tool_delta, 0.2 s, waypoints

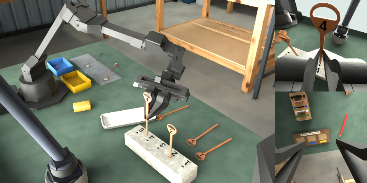R 390 361 271, -3 100 5, -51 -5 86, 66. L 15 438 565, -45 52 -73, -86 -3 52, 6. Camera 566, -2 54 84, 100 3 0

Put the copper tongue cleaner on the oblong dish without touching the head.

R500500500 L505501498501500498497
